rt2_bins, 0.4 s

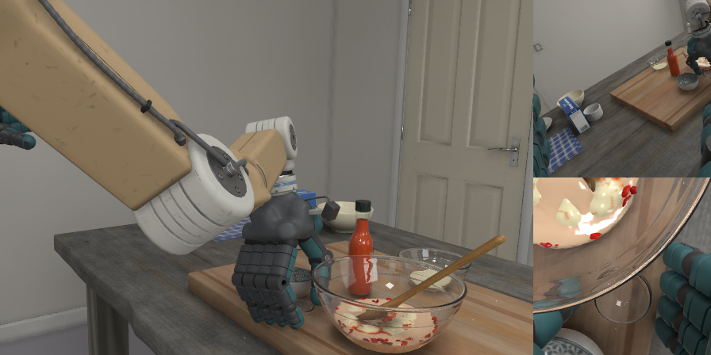R 489 -531 75, -11 -20 -97, -79 61 -3, 74, tips 0 -51 180, 43 49 183, 14 49 183, -14 49 183, -43 49 183. L 672 30 341, 22 -97 -7, -92 -19 -33, 156, tips 0 97 180, 43 -93 183, 14 -93 183, -14 -93 183, -43 -93 183. Camera -315 -606 412, 97 16 -16, 16 -99 2

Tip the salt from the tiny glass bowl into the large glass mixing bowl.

0 130 131 145 131 123 128 132 128 128 128 128 128 128 128 128 128 128 128 128 128 128 128 128 128 128 128 128 128 0 128 128 128 128 128 128 128 128 128 128 128 128 128 128 128
